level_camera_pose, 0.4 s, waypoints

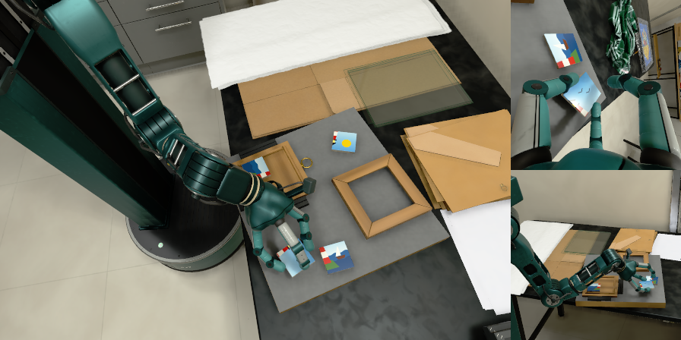R 2 606 134, 44 60 -67, -57 -40 -72, 55, tips 0 -38 153, 25 15 150, -34 19 152. Base. Camera 696, -11 87 48, 99 13 0
R501652283544560433443460428055t500500500i500500500m500500500 B500500500

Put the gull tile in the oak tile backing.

R499649315536559428433463436039t500506499m508495498
